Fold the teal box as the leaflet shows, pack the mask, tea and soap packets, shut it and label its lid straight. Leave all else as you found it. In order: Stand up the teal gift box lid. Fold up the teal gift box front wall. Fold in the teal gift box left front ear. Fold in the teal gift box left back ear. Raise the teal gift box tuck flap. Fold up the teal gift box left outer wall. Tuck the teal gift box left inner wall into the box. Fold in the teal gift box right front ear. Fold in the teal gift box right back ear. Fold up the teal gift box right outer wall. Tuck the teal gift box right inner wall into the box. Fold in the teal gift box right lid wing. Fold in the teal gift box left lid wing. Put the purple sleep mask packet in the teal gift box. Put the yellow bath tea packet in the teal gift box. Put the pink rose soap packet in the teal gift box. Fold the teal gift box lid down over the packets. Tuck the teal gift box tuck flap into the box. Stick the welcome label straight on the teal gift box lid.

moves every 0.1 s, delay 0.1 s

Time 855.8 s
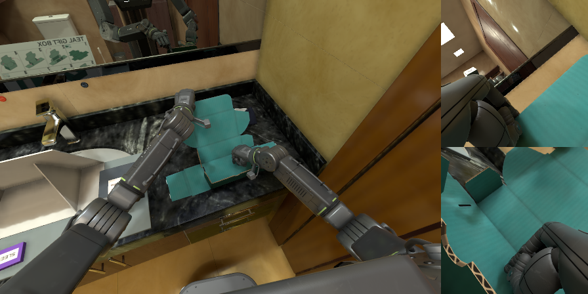C552 R514658356479597513435476572000t518537567i514541605m505536563r491534556l482532550e582616274 L475611389503574567503567426000t518463568i515460605m505463562r492466556l481468550e436607279 E490551

L517487460
L517487460
L516489463
L514491466e500510486
L513494469e501509487
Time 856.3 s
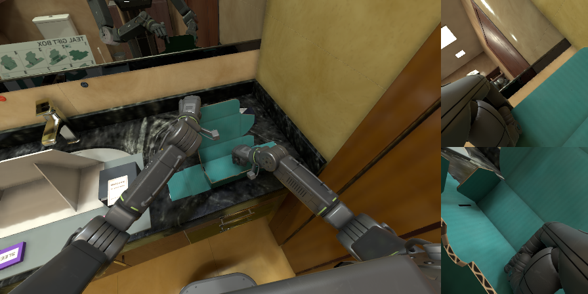C552 R514657356479597513435476572000t518537567i514541605m505536563r491534556l482532550e582616275 L482605372503574567503567426000t518463568i515460604m505463562r492466556l481468550e435613271 E490551

L512497471e501509487
L511499473i500499501e503509487
L511501474e504509487
L510501475e504509487
L510501474e504508487
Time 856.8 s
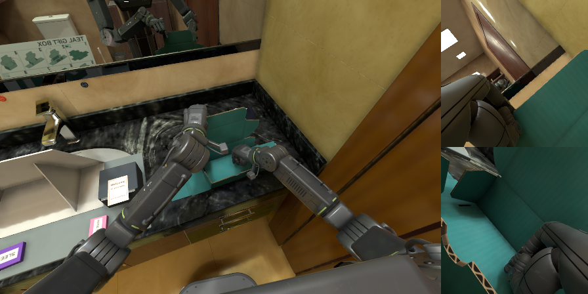C552 R514658356479597513435476572000t518537567i514541605m505536563r491534556l482532550e582616275 L487603359503574567503567426000t518463568i515460604m505463562r492466556l481468550e435617266 E490551

L510501474
L510500476
L507501484
hold
L501501499
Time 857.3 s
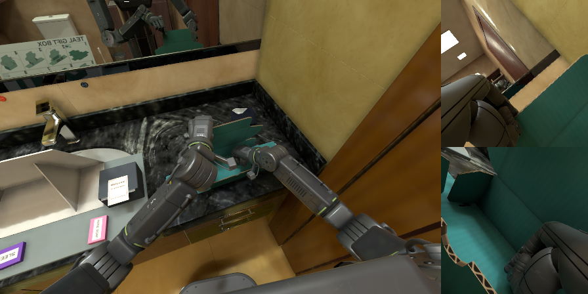C552 R514658356479597513435476572000t518537567i514541605m505536563r491534556l482532550e582616275 L491603349503574567503567426000t518463568i515459605m505463562r492466556l481468550e437621260 E490551

hold
hold
L495499511
L491497521
Ri498512502 L488495528i499500500
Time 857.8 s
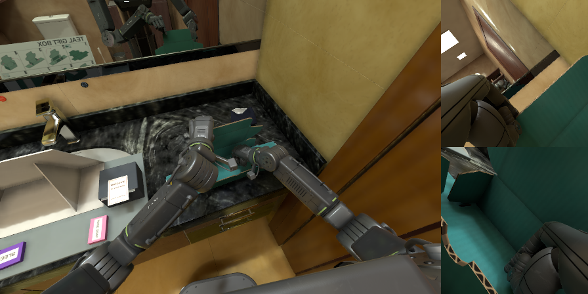C552 R514658356479597513435476572000t518537567i514542605m505536563r491534556l482532550e582616275 L491603350503574567503567426000t518463568i515459605m505463562r492466556l481468550e437621260 E490551

Ri498512502 L488491529i500501500
L489481524
L490472515499499500500e497486521
L487475497496498500500
L483486479493498500500
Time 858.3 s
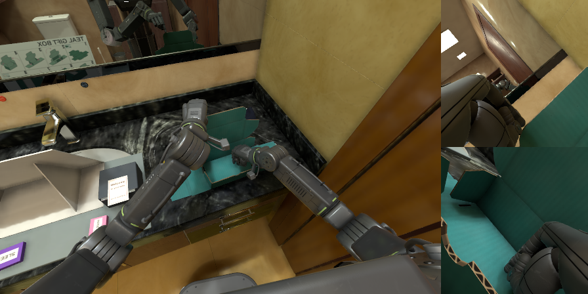C552 R514658356479597513435476572000t518537567i514542605m505536563r491534556l482532550e582616275 L486595358503575566503566425000t518463568i515460605m505463562r492466556l481468550e436616268 E490551

L478499464491497500500
L475507457489496499500e491513476
L474515457489495499500e514525460
L475521460488494500500e536530447
L475529467489493501500e539527445
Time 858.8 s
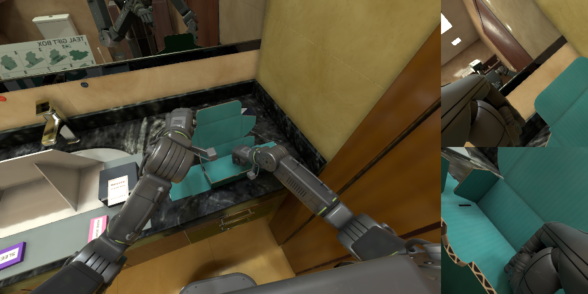C552 R514657356479597513435476572000t518537567i514541605m505536563r491534556l482532550e582616275 L477596343501583556507556417000t518463568i515460605m505463562r492466556l481468550e434619262 E490551

L474536474489492502500e527519451
Ri498512502 L474544482490491503500
Ri498512502 L475549488490490503500
Ri498512502 L476553492490489503500
Ri498512502 L477554494491489503500
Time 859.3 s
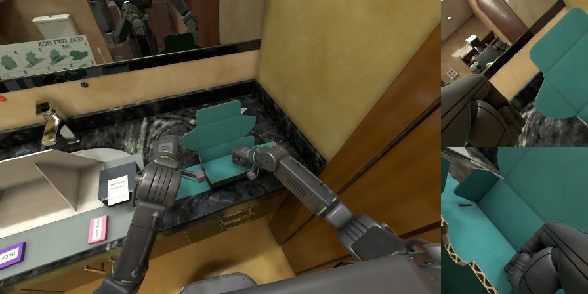C552 R514658356479597513435476572000t518537567i514542605m505536563r491534556l482532550e582616275 L467613332493590543516544411000t518463568i515460605m505463562r492466556l481468550e443628242 E490551

Ri498512502 L477555495491489503500
Ri498512502 L477555496491489503500
Ri498512502 L477554496491489503500e496501485
Ri498512502 L477554496491490504500
Ri498512502 L477555496491490504500
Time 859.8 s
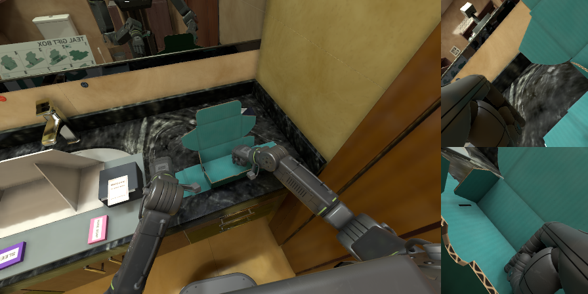C552 R514658356479597513435476572000t518537567i514542605m505536563r491534556l482532550e582616275 L457636329483594529529533410000t518463568i515460605m505463562r492466556l481468550e442629232 E490551

Ri498512502 L478552496491490503500
Ri498512502 L484537498494493502500
Ri498512502
Ri498512502
Ri498512502 L499502501
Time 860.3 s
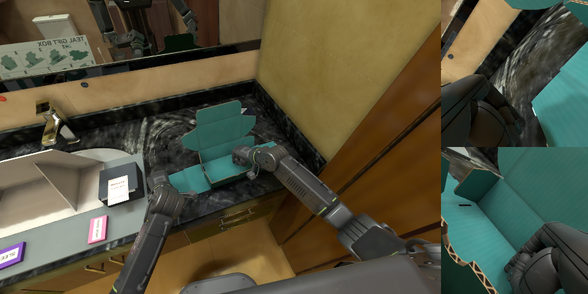C552 R514658356479597513435476572000t518537567i514542605m505536563r491534556l482532550e582616275 L450652327477596519537526411000t518463568i515460605m505463562r492466556l481468550e442629229 E490551

Ri498512502
Ri498512502
Ri498512502 L500506502500499500500
Ri498512502 L501515502500497500500
Ri498512502 L503520502
Ri498512502 L504519503500497500500
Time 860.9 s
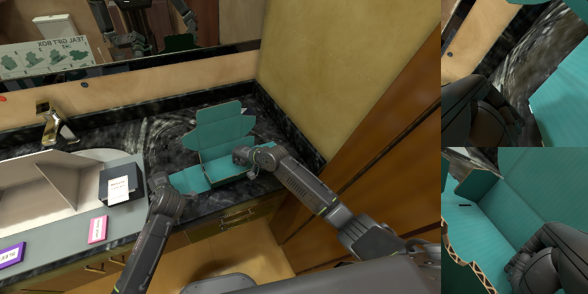C552 R514658356479597513435476572000t518537567i514542605m505536563r491534556l482532550e582616275 L450655327477596518539526412000t518463568i515460605m505463562r492466556l481468550e442629229 E490551

Ri498512502 L507513504
Ri498512502 L508507505
Ri498512502 L508503505
Ri498512502 L506503504
Ri498512502
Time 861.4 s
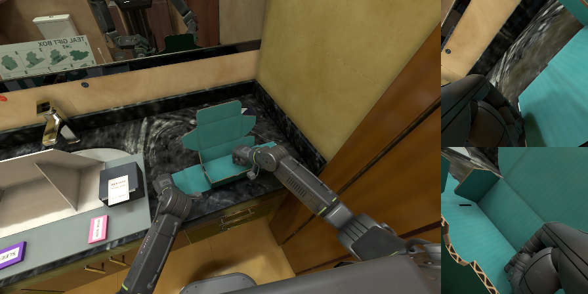C552 R514658357479597513435476572000t518537567i514542605m505536563r491534556l482532550e582616275 L452658328476595518541527413000t518463568i514459605m505463562r492466556l481468550e445629230 E490551

Ri498512502
Ri498512502
Ri498512502
Ri498512502 L504503504500501498500
Ri498512502 L504500503502502494500
Ri498512502 L503496503504504489500e487500493
Ri498512502 L503492503506506485500i500502499e476499493
L503489503507507484500i501503499e468497494
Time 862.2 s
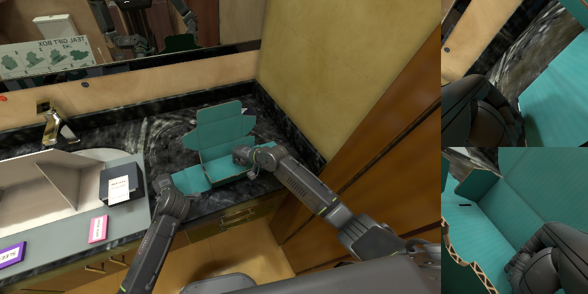C552 R515658357479597514435476572000t518537567i514542605m505536563r491534556l482532550e582616275 L452658328481596520541526413000t518463568i514458605m505463562r492466556l481468550e444629229 E490551

L505485503507507483500i501504499e471496494
L507482504507506484500i501503499
L511479506506505485500i501504499
Ri498510501 L514480507505504488500i501505498
Ri498510501 L513486506503503492500i501504499
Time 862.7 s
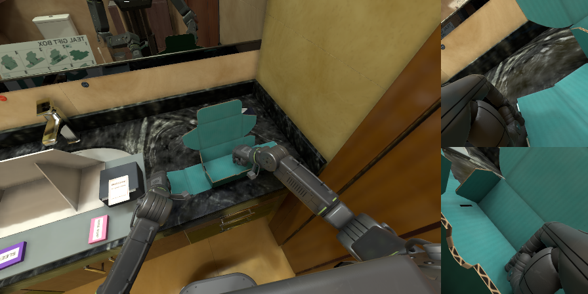C552 R515658357479597514435476572000t518537567i514543605m505536563r491534556l482532550e582616275 L454651329505595530540526412000t518463568i514458605m505463562r492466556l481468550e434628226 E490551

Ri498510501
hold
Ri498509501 Li501505498
Li501506498
hold
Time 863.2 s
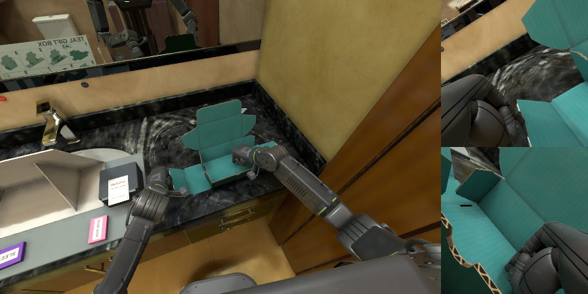C552 R514658357479597514435476572000t518537567i514544606m505536563r491534556l482532550e582616275 L456646330511594533540526412000t518463568i514458605m505463562r492466556l481468550e433628226 E490551

hold
L498500500498499502500i501506498
Ri499508501 L493498497497498504500i501506498
L487502495497495506500
Ri499508501 L483508494496494507500i500499500
